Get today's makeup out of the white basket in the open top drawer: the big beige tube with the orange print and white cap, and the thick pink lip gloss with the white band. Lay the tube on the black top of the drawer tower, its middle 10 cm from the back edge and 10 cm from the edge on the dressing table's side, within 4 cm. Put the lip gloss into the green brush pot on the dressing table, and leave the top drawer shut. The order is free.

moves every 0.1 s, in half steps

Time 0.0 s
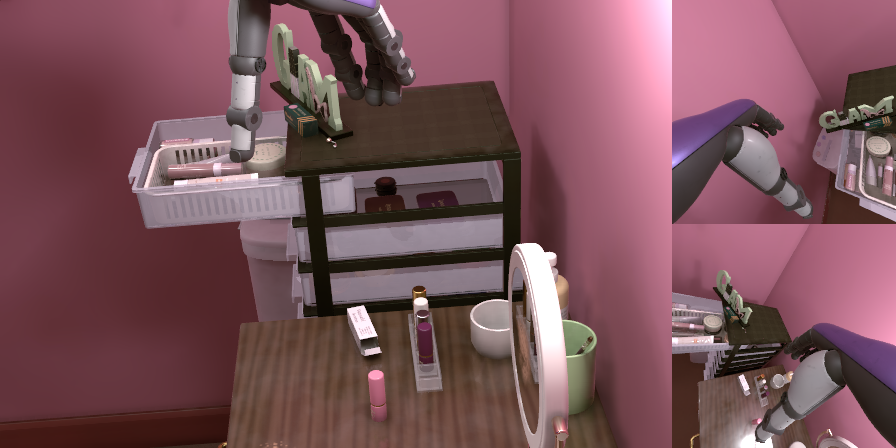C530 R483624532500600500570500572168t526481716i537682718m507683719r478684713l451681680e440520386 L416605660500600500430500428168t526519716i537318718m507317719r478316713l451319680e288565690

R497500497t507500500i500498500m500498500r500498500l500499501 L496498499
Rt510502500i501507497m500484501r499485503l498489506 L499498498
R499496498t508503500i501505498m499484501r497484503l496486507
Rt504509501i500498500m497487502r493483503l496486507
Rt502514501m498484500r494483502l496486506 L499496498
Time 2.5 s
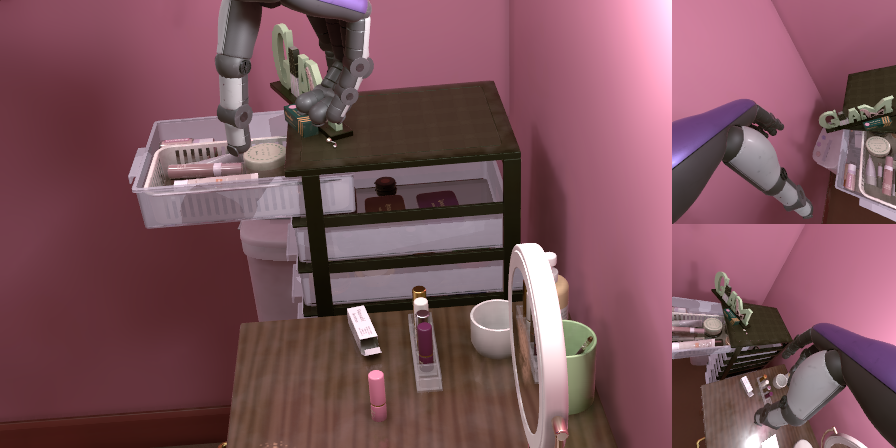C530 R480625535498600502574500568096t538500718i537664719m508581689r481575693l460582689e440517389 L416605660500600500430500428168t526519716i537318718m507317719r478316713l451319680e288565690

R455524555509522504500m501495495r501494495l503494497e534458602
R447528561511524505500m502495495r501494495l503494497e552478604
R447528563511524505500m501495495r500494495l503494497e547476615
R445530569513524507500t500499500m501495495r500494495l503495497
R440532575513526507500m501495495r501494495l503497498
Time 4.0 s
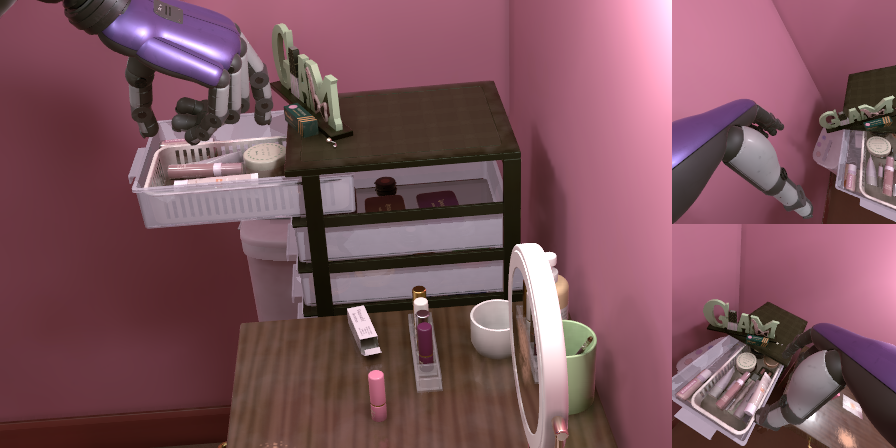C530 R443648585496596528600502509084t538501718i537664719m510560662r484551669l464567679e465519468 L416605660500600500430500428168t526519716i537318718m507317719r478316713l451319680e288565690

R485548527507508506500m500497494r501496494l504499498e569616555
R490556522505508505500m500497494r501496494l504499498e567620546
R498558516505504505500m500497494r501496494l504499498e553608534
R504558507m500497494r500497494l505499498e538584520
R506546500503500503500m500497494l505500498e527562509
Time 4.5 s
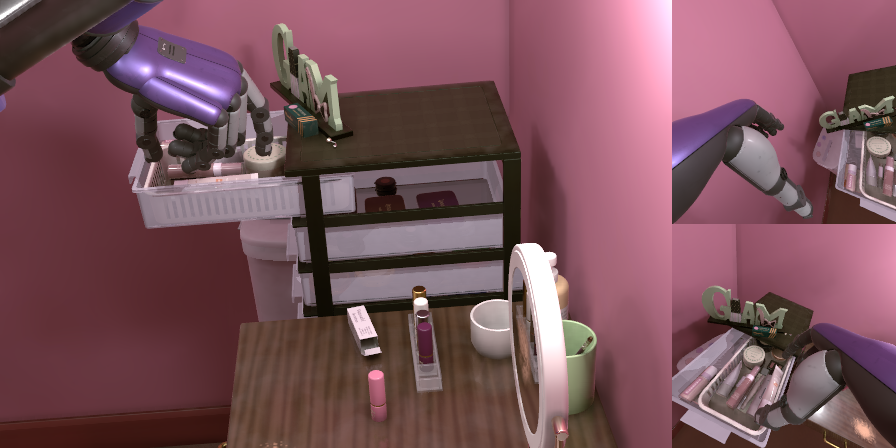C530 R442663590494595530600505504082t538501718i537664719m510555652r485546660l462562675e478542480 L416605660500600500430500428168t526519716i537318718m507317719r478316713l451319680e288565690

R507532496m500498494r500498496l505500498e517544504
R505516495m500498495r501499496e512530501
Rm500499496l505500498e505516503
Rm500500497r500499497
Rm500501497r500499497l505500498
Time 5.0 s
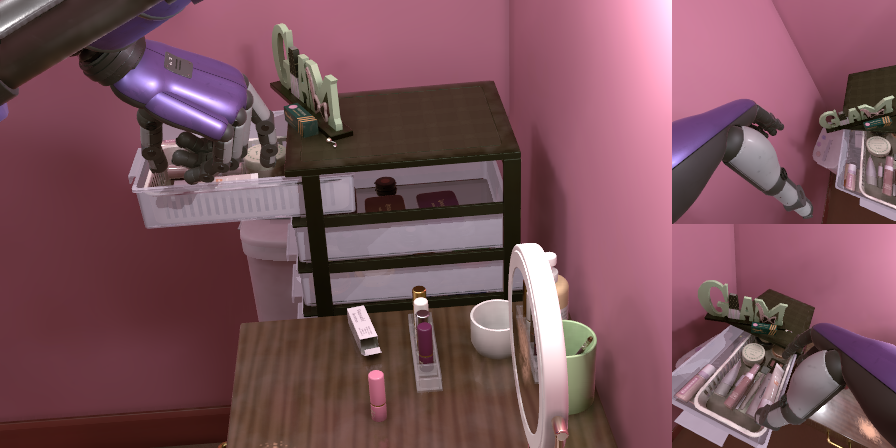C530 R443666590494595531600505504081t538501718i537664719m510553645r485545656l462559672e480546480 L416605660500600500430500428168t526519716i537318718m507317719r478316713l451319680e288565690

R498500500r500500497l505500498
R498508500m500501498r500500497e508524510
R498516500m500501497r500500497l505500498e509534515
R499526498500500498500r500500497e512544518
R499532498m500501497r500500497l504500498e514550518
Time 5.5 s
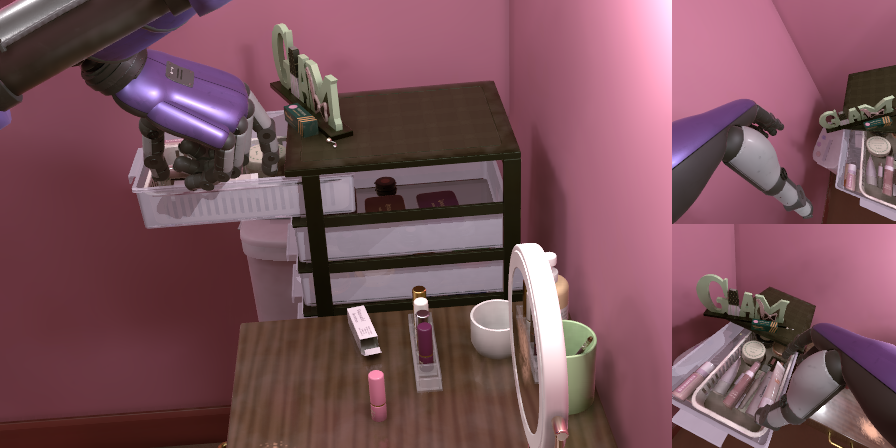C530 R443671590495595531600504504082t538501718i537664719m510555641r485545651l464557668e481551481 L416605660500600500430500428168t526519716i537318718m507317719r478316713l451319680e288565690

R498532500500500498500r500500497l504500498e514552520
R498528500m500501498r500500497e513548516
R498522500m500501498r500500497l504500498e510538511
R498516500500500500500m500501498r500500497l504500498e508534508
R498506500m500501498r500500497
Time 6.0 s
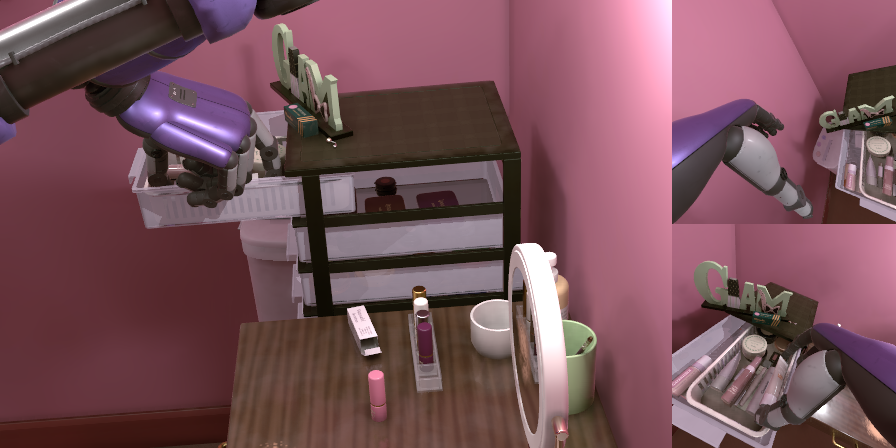C530 R443677590495595530600504504082t538501718i537664719m510556637r485545647l464556665e483559484 L416605660500600500430500428168t526519716i537318718m507317719r478316713l451319680e288565690

Rm500501498l504500498
Rm500501498r500500498l504500498
Rt502500500m500501498r500500498l504500498
Rm500501498r500501498l504500498
Rm500501498r500501498l504500498
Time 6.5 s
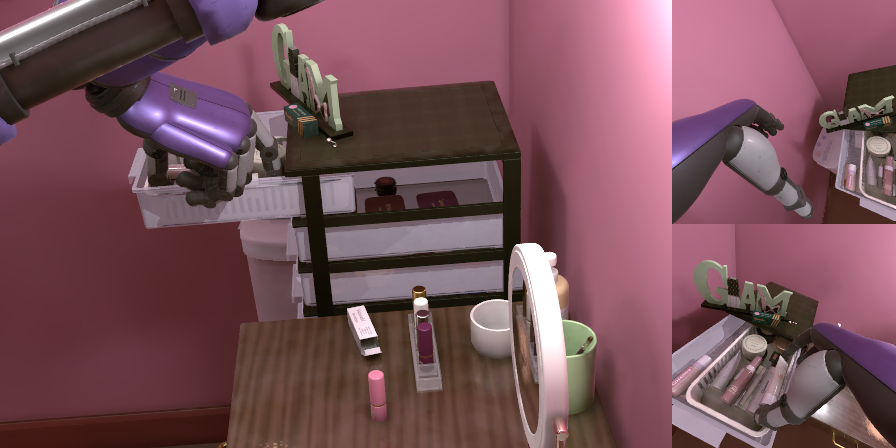C530 R443677590495595530600504504083t540501718i537664719m510558634r486546644l465555662e484560484 L416605660500600500430500428168t526519716i537318718m507317719r478316713l451319680e288565690

Rt499500500m500501498r500501498l504500498
R498500500t498500500m500501498r500500498l504500498
Rm500501498r500500498l504500498
Rm500501498r499501498l504500498
R496498499t499500500m500501498r499501498l504500498
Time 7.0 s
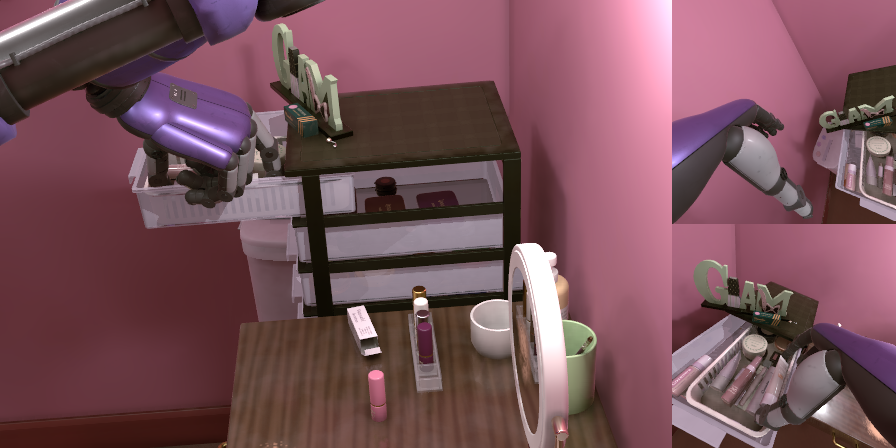C530 R443677590495595530600504504084t538501718i537664719m510560630r485547640l465554659e484560484 L416605660500600500430500428168t526519716i537318718m507317719r478316713l451319680e288565690

Rm500501498r500501498l504500498
Rt499508500i500492501m500501498r500501498l504500498
Rt499509500m500501498r500501498l504500498
Rt499509500i500492501m500501498r500501498l504500498
Rt501509500i500492500m500501498r500501498l504500498
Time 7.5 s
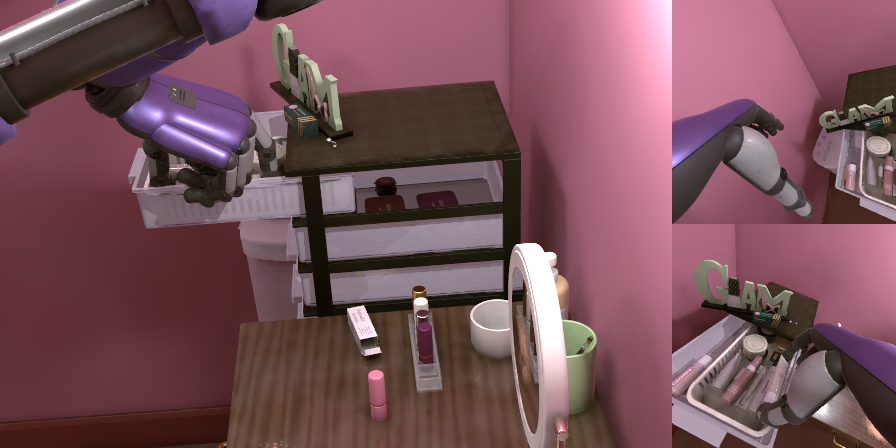C530 R443677590495595530600504504075t538508718i537657720m510561627r485548636l466553657e484560484 L416605660500600500430500428168t526519716i537318718m507317719r478316713l451319680e288565690

Rt503508500i500492500r500501498l504500498
Rt503508500r499501498l504500498
Rt503509501r499501497l504500498
Rt502509501l504500498
Rt502510501r500501497l504500498
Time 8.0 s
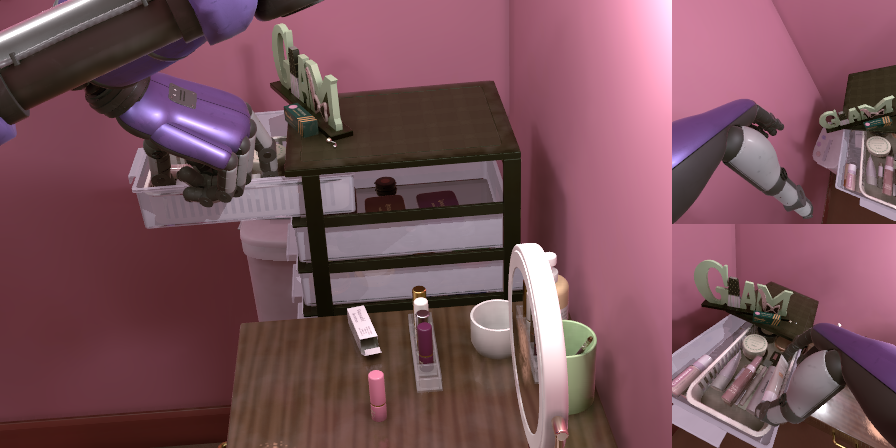C530 R443677590495595530600504504074t541509718i537656720m510562626r485549633l467552654e484560484 L416605660500600500430500428168t526519716i537318718m507317719r478316713l451319680e288565690

Rt501509501l504500498
Rt500507500i500492501r500501497l504501498
Rt499505500l504501498
Rt498503499r500501498l504501498
Rt498502499r500501498l505500497
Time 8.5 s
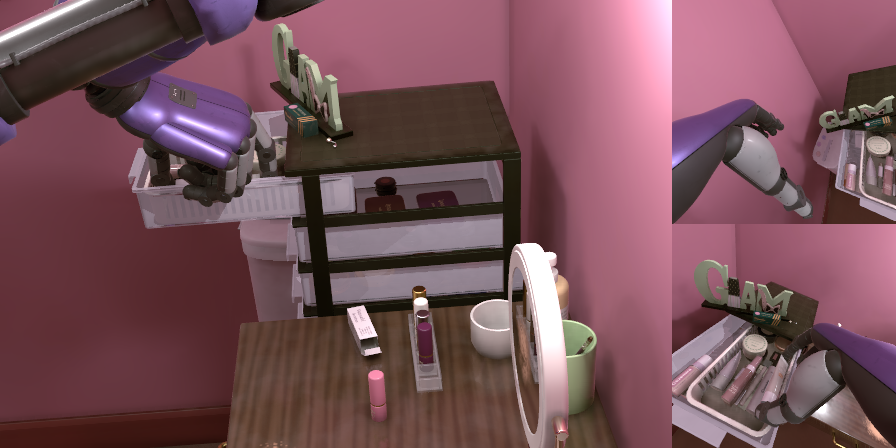C530 R443677590495595530600504504075t541507718i537655720m510562626r485551629l468552651e484560484 L416605660500600500430500428168t526519716i537318718m507317719r478316713l451319680e288565690

Rt498503499r500501498
Rt499506500r499501497l504500497
Rt500509500
Rt502513501r499501498l504500498
R499492498t503513501r500501498l504500497
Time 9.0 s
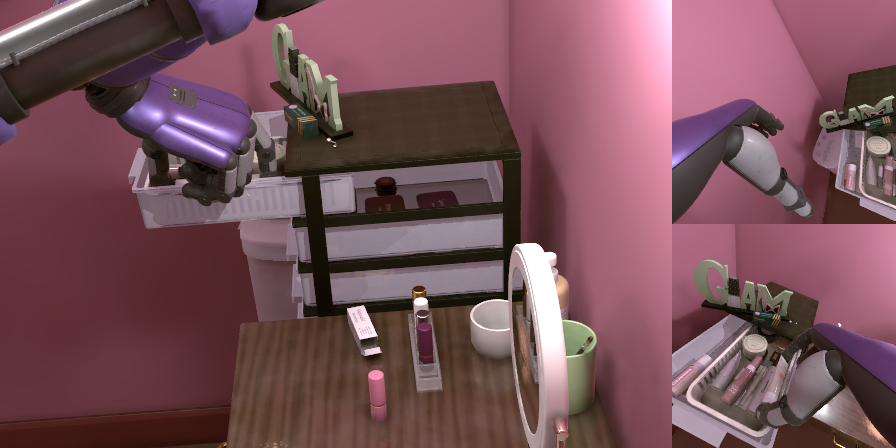C530 R443677590495595530600504504074t540509717i537656720m510562626r484553626l468551648e484560484 L416605660500600500430500428168t526519716i537318718m507317719r478316713l451319680e288565690

R499480498t503512502r500501498
R499462498t502511501r500501498e501494490
R497442497t501511501r499501498l504500498e497484487
R505426497t500510500r499501498l504501498e496472474
R524418494498498500500t499508500r499501498l504501498e497468456
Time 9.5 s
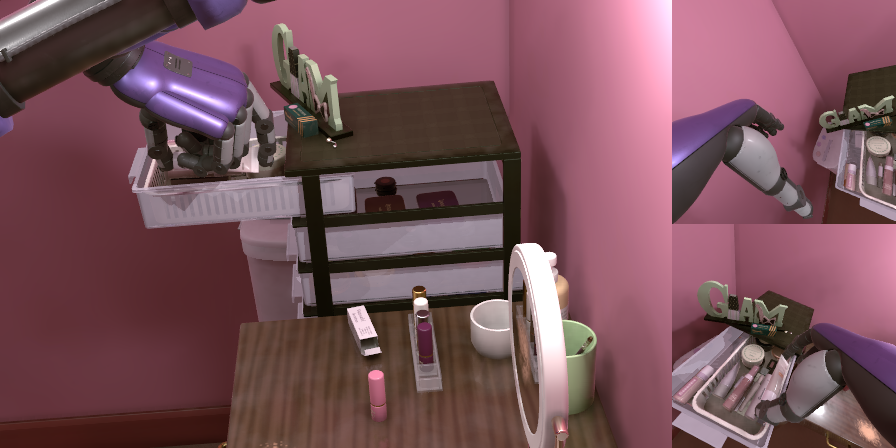C530 R444664590496595530600503504073t542510718i537657720m510562626r484554622l469551645e483554480 L416605660500600500430500428168t526519716i537318718m507317719r478316713l451319680e288565690

R550424490494496499500t497506500r500501498l503501498e503478441
R578446487490494498500t497504499r500501498l503500497e509494432
R595468483488492497500t497503499r500501498e511506433
R602478480491492496500r499501498l504500497
R603476483491492494500t500506500r499501498e498486450
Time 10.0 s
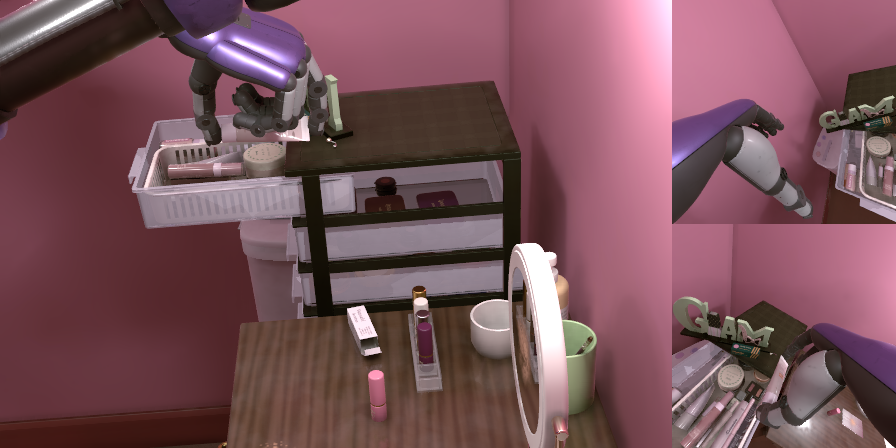C530 R467653586495598520599502511075t538507717i537655721m510562626r484556619l468551642e484549460 L416605660500600500430500428168t526519716i537318718m507317719r478316713l451319680e288565690

R600478486491490494500t503509500r500501498l504501497e492478465
R603478493491490494500t503512501r500501499e498494477
R605484500490488491500t503513501r500501499l503501497e504508493
R606490506490486491500t502512502l503500497e507516506
R603492516492482492500e508518517
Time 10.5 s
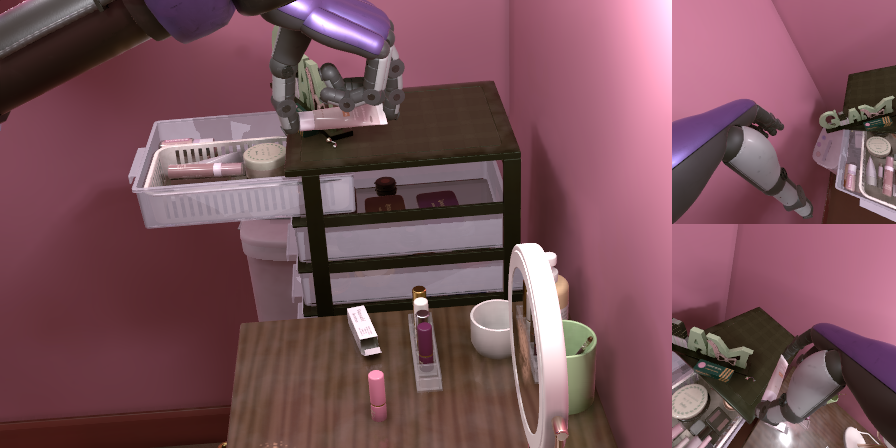C530 R495649585495600508597502525073t542510718i537657720m510562626r484558617l468551639e483547450 L416605660500600500430500428168t526519716i537318718m507317719r478316713l451319680e288565690

R602492522492482492500l504500497e508516527
R603496526492482490500t500509500e509520537
R599504531494480490500t498505499
R593510542498480491500t497502499l503501497
R581516547502484492500t496501498
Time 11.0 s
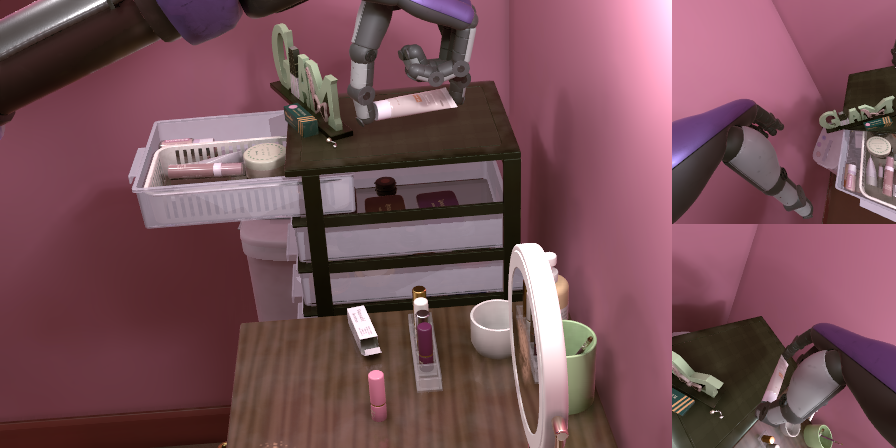C530 R522650594496600497590504544075t540508718i537655721m510562626r484558617l468551636e484550456 L416605660500600500430500428168t526519716i537318718m507317719r478316713l451319680e288565690

R564524549504486491500t497503499
R547530543506490491500t499506499l503500497e511542552
R529538526508494492500t502509501
R514540512t503510502l503500497
R503532503t503508502l503501497
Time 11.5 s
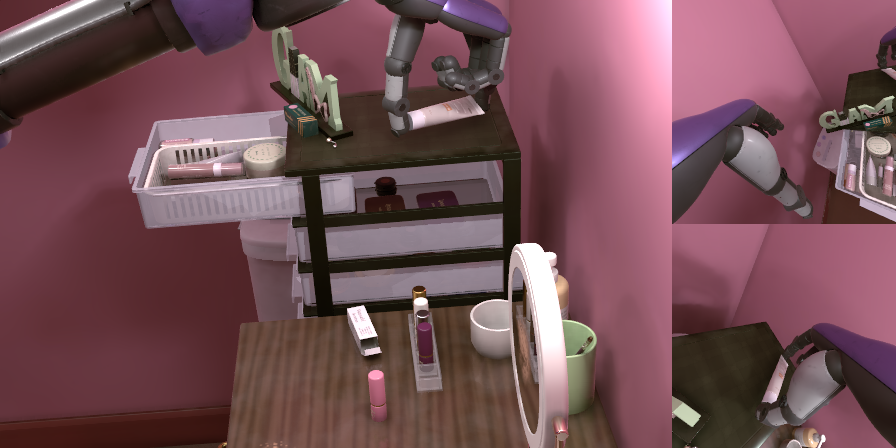C530 R531659603498600498586502551074t540508718i537655721m510562626r484558617l468551633e486556464 L416605660500600500430500428168t526519716i537318718m507317719r478316713l451319680e288565690

R498520500t502508502
Rt502510501l503501497
Rt501512501l503501497
Rt500510500
Rt499508499l503501497
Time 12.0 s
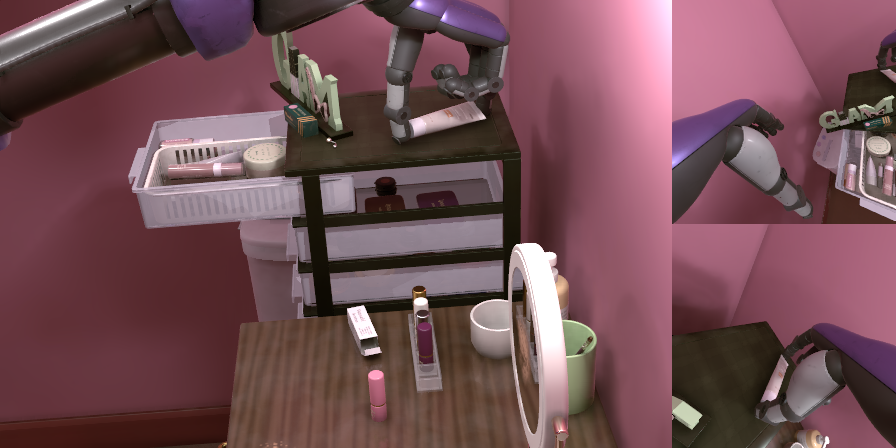C530 R531661603500600500586500550073t542509719i537656720m510562626r484558617l468552630e486557463 L416605660500600500430500428168t526519716i537318718m507317719r478316713l451319680e288565690

Rt501499500i500499501
Rt501495501i500502500l503501497
R499498498t502498502i500504500l503501497
Rt501498501i500508499
Rt499496500l503501497
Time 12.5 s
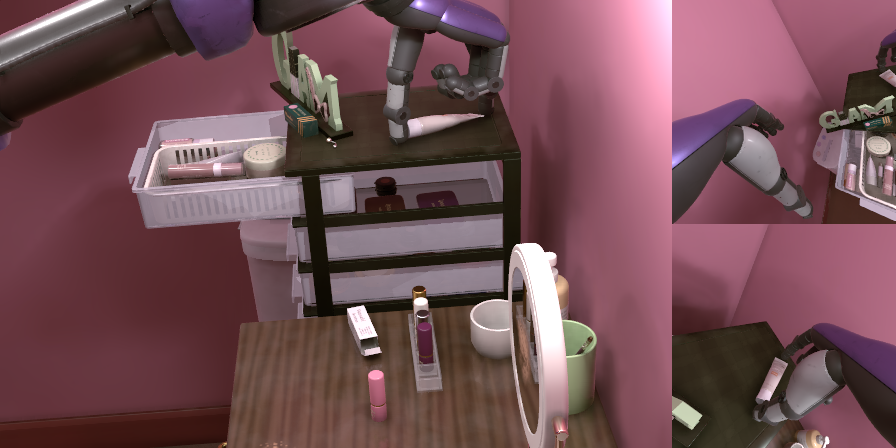C530 R532661603500600500586500550081t543505720i538663720m510562626r484558617l468552627e486557463 L416605660500600500430500428168t526519716i537318718m507317719r478316713l451319680e288565690

Rt497495499
Rt496496499l503501497
Rt496497499i499501500l503501497
hold
Rl503501497
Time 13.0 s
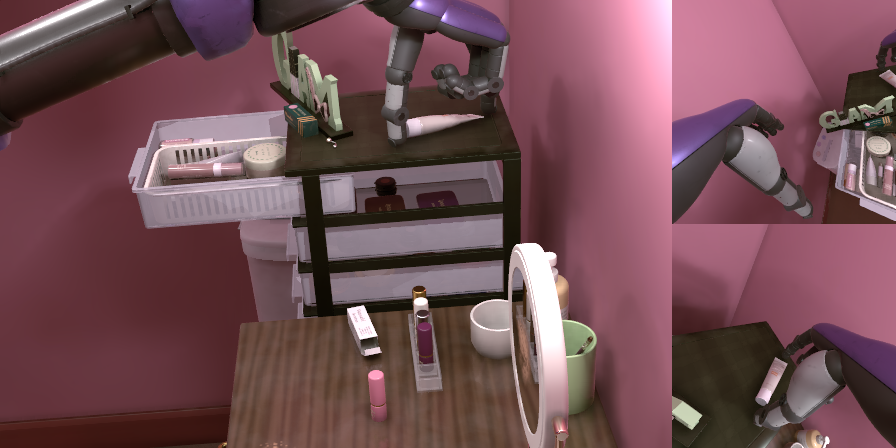C530 R532661603500600500587500550088t538499718i537665720m510562626r484558616l468553624e486557463 L416605660500600500430500428168t526519716i537318718m507317719r478316713l451319680e288565690

hold
Rl503501497
hold
Rl503501497
R499484498
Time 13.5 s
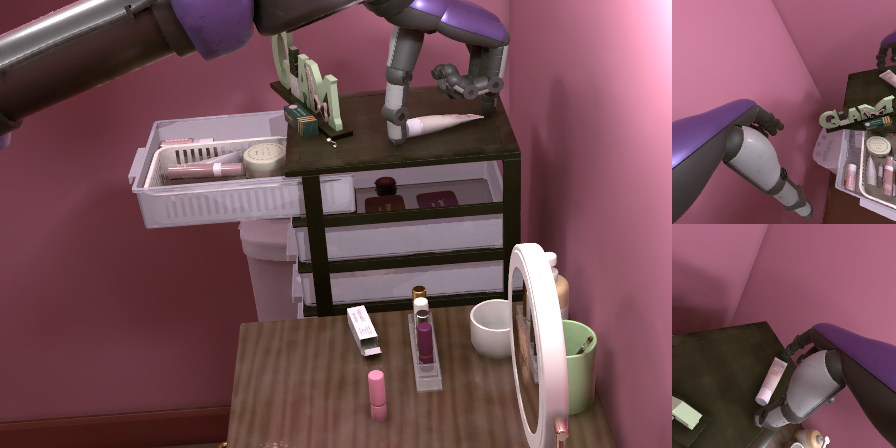C530 R532661603500600500587500550088t538499718i537665720m510562626r484558616l467553622e486557463 L416605660500600500430500428168t526519716i537318718m507317719r478316713l451319680e288565690

R497466497l502501497
R490444489500498500500l502501497
R479430476500494500500
R464436454500488500500l503501497e499492465
R445456432500484502500l503501497e503506441
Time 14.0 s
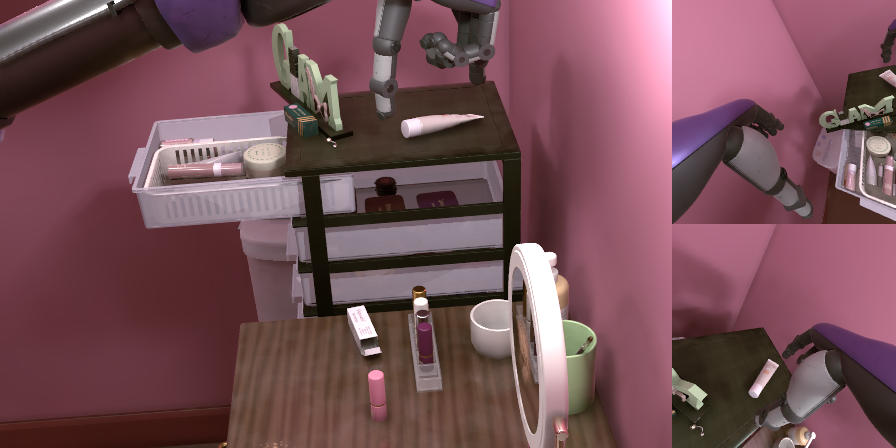C530 R526646597501600501583498555088t538499718i537665720m510562626r484558616l467554619e485552455 L416605660500600500430500428168t526519716i537318718m507317719r478316713l451319680e288565690

R428476424500480502500e501510430
R419482428498476501500l502501497e500514434
R409486446497472503500e492492457
R397492466495470505500l502501497e488476481
R393498483495470505500l502502497e495486503
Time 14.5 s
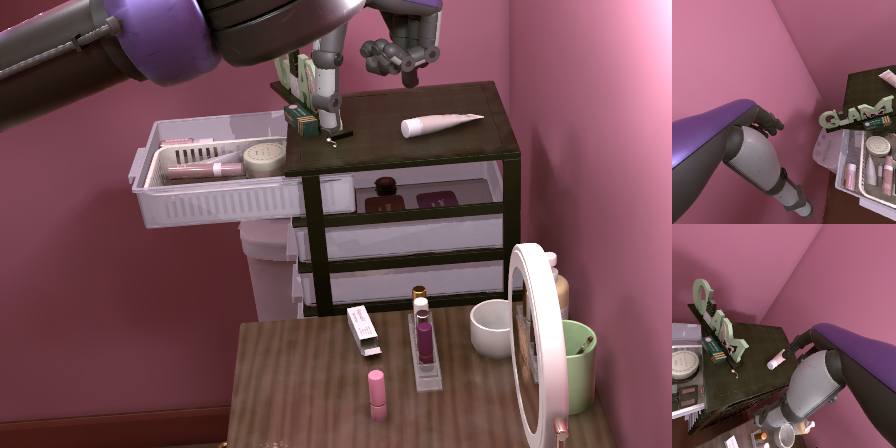C530 R502642583503600504567495574088t538499718i537665720m510562626r484558616l466555616e482551431 L416605660500600500430500428168t526519716i537318718m507317719r478316713l451319680e288565690

R391504497495470505500e502498517
R391504505497468503500l502502497e503498528
R390504509497468503500l502501497e505496528
R391504516499468504500l502501497e507498537
R393510524499468504500l502502497e510500552
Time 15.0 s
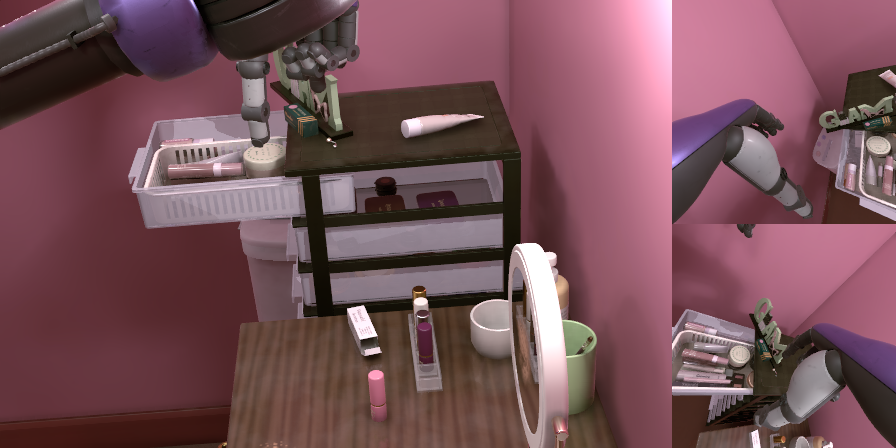C530 R474643586503600504543495590088t538499718i537665720m510562626r484558617l466557612e481549431 L416605660500600500430500428168t526519716i537318718m507317719r478316713l451319680e288565690

R401518541499468504500e511500569
R412524556501468504500l502502498e512502583
R424528565501470504500l502501498e514508592
R436526566503474505500
R447524561505478503500
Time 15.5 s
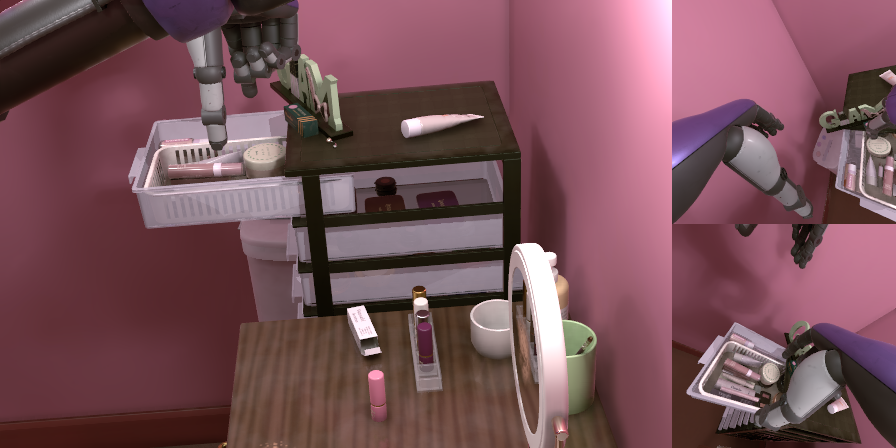C530 R454650602502600502518498598088t538499718i537665720m510562626r484558617l466558610e483547449 L416605660500600500430500428168t526519716i537318718m507317719r478316713l451319680e288565690

R458522551505482503500
R467516539506486501500
R477510527506490501500
R484504514
hold
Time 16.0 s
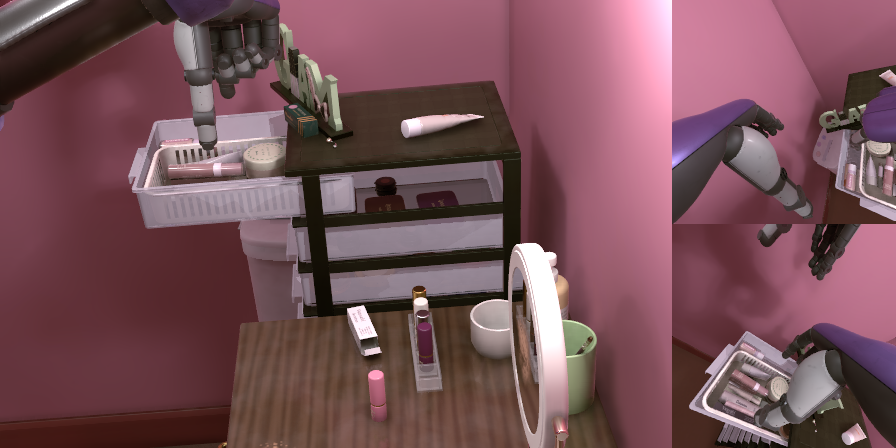C530 R447653610501600503508496600088t538499718i537665720m510562626r484558617l466558610e482546461 L416605660500600500430500428168t526519716i537318718m507317719r478316713l451319680e288565690

hold
Rt500502500i500499500
Rt498518501i501489501
R496500499t494520502i503489501
Rt495520502i502489501
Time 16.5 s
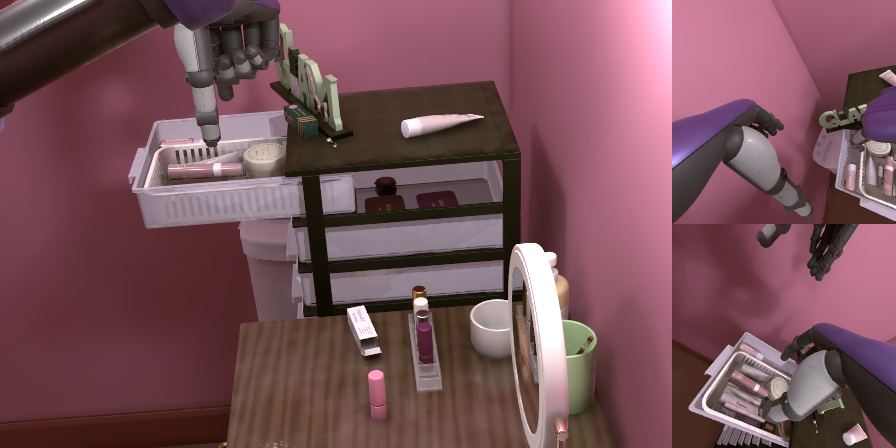C530 R447653610501600505508495600066t534516720i539655721m510562626r484558617l466558610e483547460 L416605660500600500430500428168t526519716i537318718m507317719r478316713l451319680e288565690

Rt498519501i501489501
Rt501519500i500489500
Rt502519500i500489500
Rt502516499i499490500
Rt502512499i499490500
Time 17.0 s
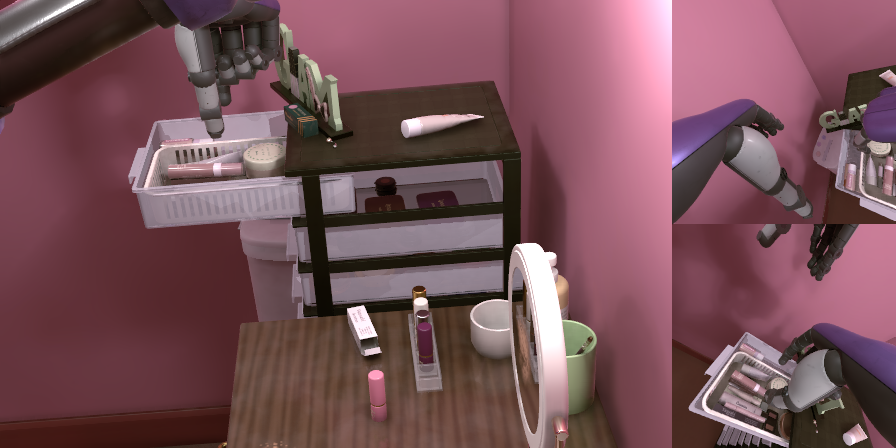C530 R447653610501600505508495600029t535544720i538638721m510562626r484558617l466558610e483547460 L416605660500600500430500428168t526519716i537318718m507317719r478316713l451319680e288565690

Ri499491500
Rt501505499i500491499
Rt500504499i500491499
R499500498t500503499i500492499
R500510498i499493500e510526519
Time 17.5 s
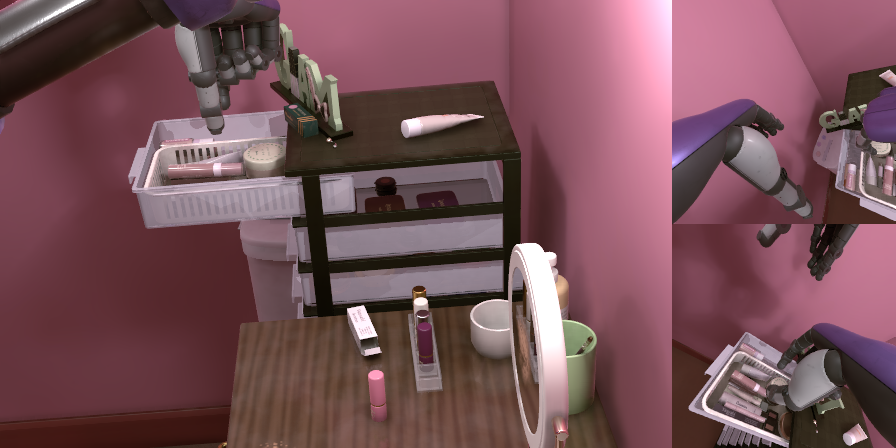C530 R448654610501600505508495600015t536552718i538624720m510562626r484558617l466558610e483547460 L416605660500600500430500428168t526519716i537318718m507317719r478316713l451319680e288565690

R502520499i499494500e512530519
R504534499502498500500i499493500
R504542499i500492499
R505550497
R507552498
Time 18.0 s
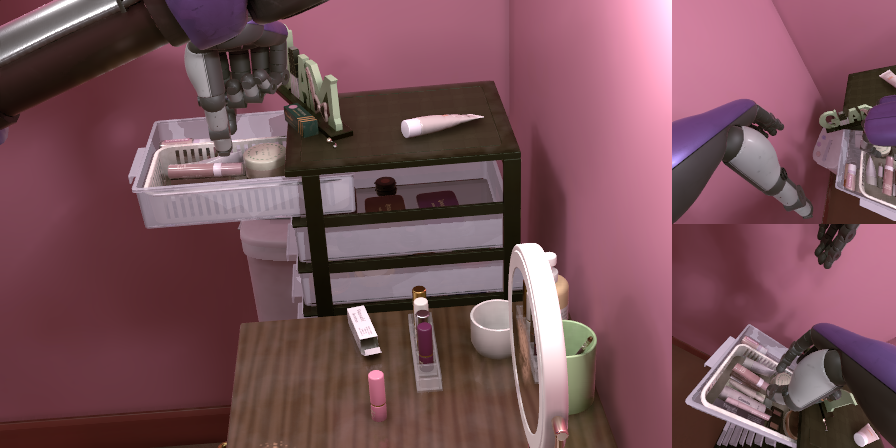C530 R449665610500600505507495600009t536552718i537614720m510562626r484558617l466558610e485553461 L416605660500600500430500428168t526519716i537318718m507317719r478316713l451319680e288565690

R504550499e504520534
R502544499e499506535
R499534498e500508531
R499526498
R499520498
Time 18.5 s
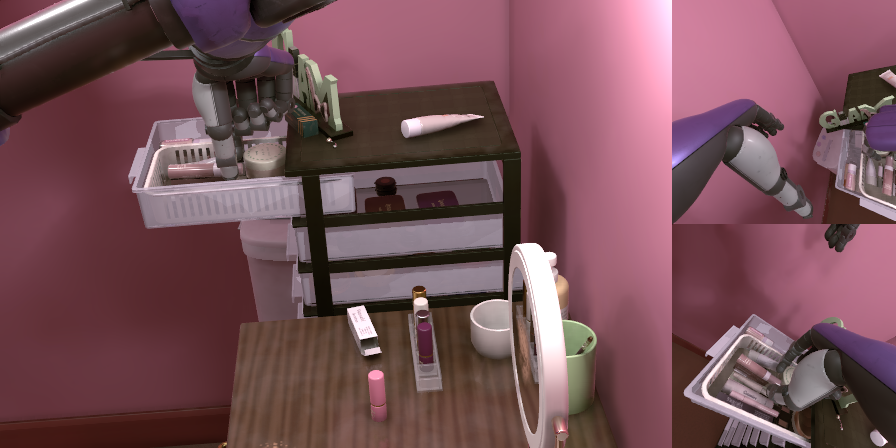C530 R450675611500600505507495600009t536552718i537613720m510562626r484558617l466558610e485555465 L416605660500600500430500428168t526519716i537318718m507317719r478316713l451319680e288565690

R499514498
hold
hold
hold
hold
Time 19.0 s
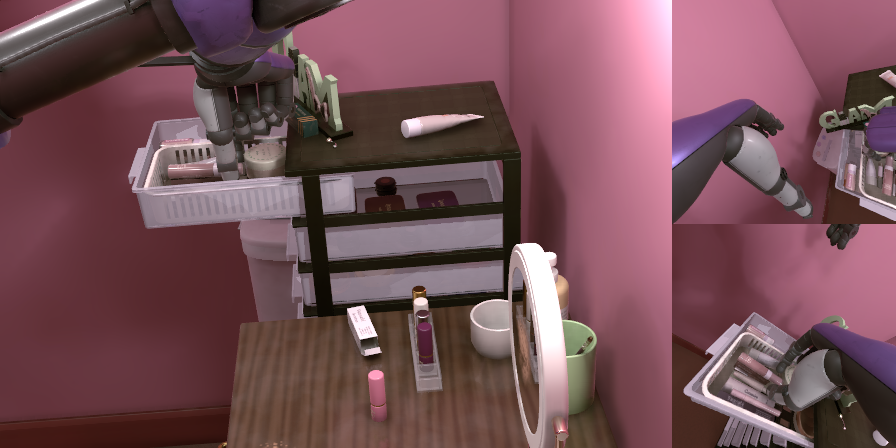C530 R450676610500600506508494600009t536552718i537613720m510562626r484558617l466558610e486557465 L416605660500600500430500428168t526519716i537318718m507317719r478316713l451319680e288565690

Rt500510500i500495500
Ri501493499
Rt500510500i501492499
Ri500492498
Ri499492498
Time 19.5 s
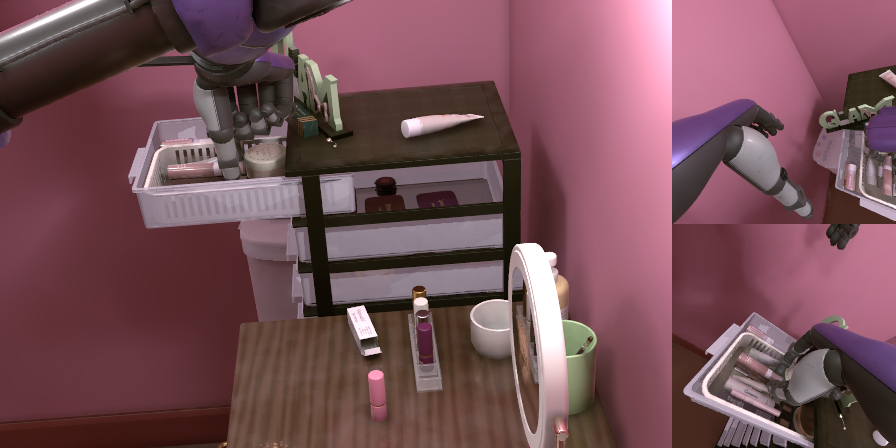C530 R450676611500600506508494600000t536561719i538605719m510562626r484558617l466558610e486557465 L416605660500600500430500428168t526519716i537318718m507317719r478316713l451319680e288565690

Rt499504499i499491498
Rt500505498
Rt502504498
Rt502506498
Rt502509498
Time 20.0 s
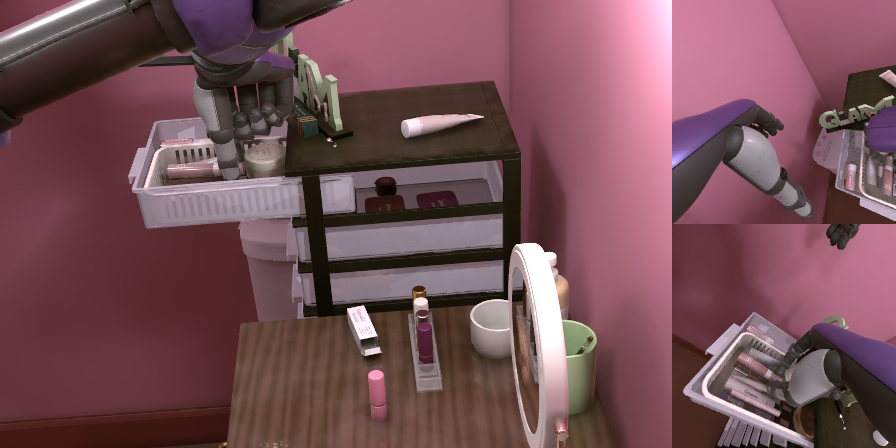C530 R450676611500600506508494600000t537560719i537602718m510562626r484558617l466558610e486557465 L416605660500600500430500428168t526519716i537318718m507317719r478316713l451319680e288565690

Rt503512497
hold
hold
hold
R496484499
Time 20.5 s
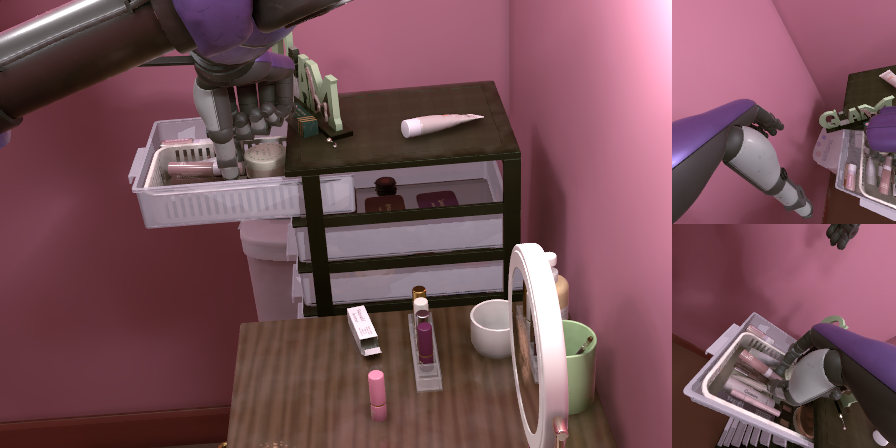C530 R450676610500600505508495600000t539562718i538604719m510562626r484558617l466558610e486557465 L416605660500600500430500428168t526519716i537318718m507317719r478316713l451319680e288565690

R492466498
R490442498
R487430493
R490422473498494493500e485460488
R495426447497488487500e486464466
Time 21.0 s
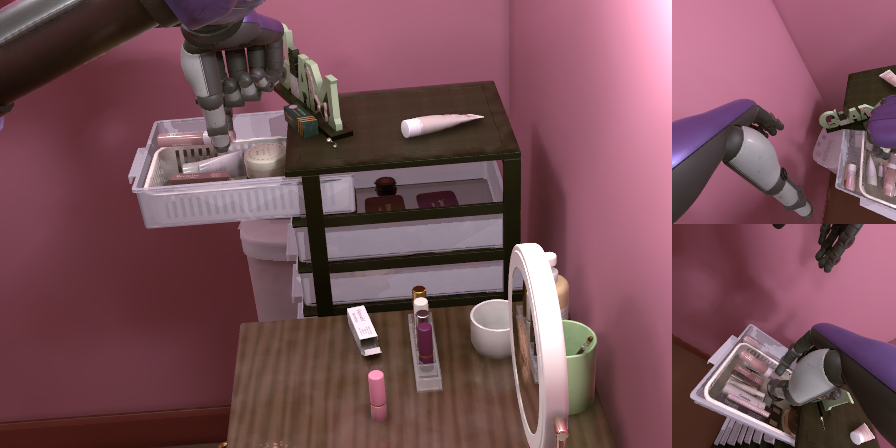C530 R449660607504600506505494600000t539563718i538604719m510562626r484558617l466558610e483547460 L416605660500600500430500428168t526519716i537318718m507317719r478316713l451319680e288565690

R502446420497484481500e489474446
R508468403494482476500e493486436
R514484394493480471500e495498431
R522488396493480471500
R532492399493482471500
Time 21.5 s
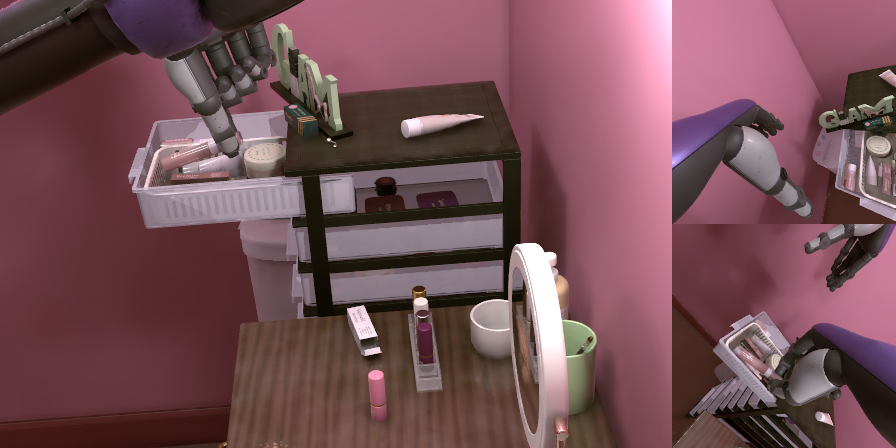C530 R455651582528596510486494599000t539563718i538604719m510562626r484558617l466558609e480545434 L416605660500600500430500428168t526519716i537318718m507317719r478316713l451319680e288565690

R544494402495484472500
R554498409497486470500e493538416
R563502415500488469500e492552418
R567504422499490471500e490560425
R567502430501492473500
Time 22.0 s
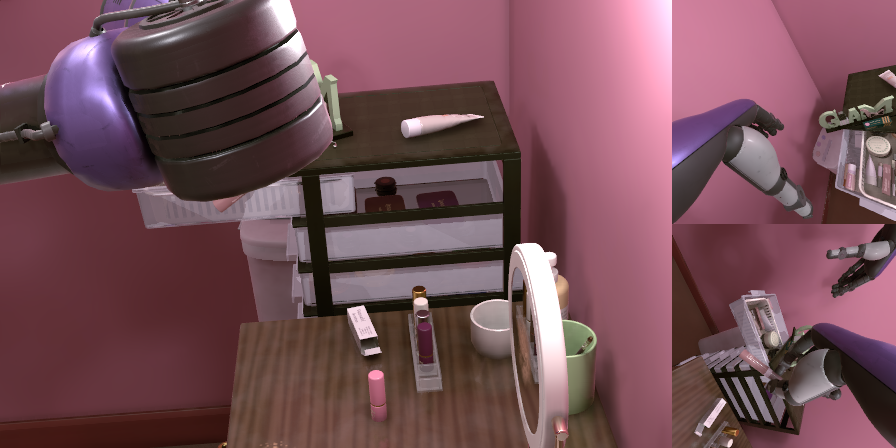C530 R472650561551583520472495596000t539563718i538604719m510562626r484558617l466558609e476562401 L416605660500600500430500428168t526519716i537318718m507317719r478316713l451319680e288565690

R564504436500494475500
R561504439502496476500
R558502442502496476500
R555504444502496478500
R555504446502498478500
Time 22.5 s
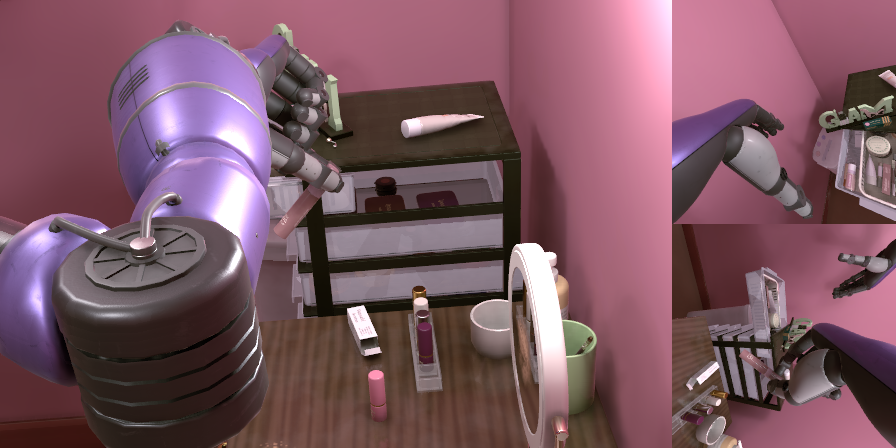C530 R488649547567569529464496593000t539563718i538604719m510562626r484558617l466558609e465591376 L416605660500600500430500428168t526519716i537318718m507317719r478316713l451319680e288565690

R557506446502500478500
R564508444502500476500
R568510443503502474500e459562465
R575512441503504472500e458548469
R581514442504506470500
